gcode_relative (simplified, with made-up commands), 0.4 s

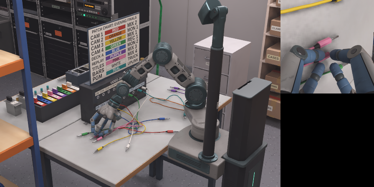R 543 275 878, 19 56 -81, 85 31 42, 21, tips 0 -20 157, 21 0 157, 0 20 157, -20 0 157. Base. Camera -863 1605 2016, 58 -69 -43, -77 -64 0

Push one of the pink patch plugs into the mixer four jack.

G91 G1 X1.1 Y-0.2 Z-3.2 A0.0 B0.0 C0.0 S22.3
